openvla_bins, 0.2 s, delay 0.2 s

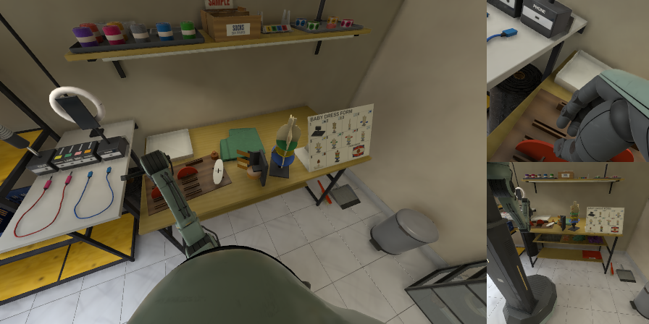R -404 83 754, -19 70 68, -43 -69 59, 14, tips 20 40 148, 31 73 150, 8 72 150, -14 48 80. Base. Head -11 48. Camera 1543, 0 -67 -74

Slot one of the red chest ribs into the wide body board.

128 140 139 128 128 128 31 128 128 128 128 128 128 128 128 128 128 128 128 128 128 128 128 128
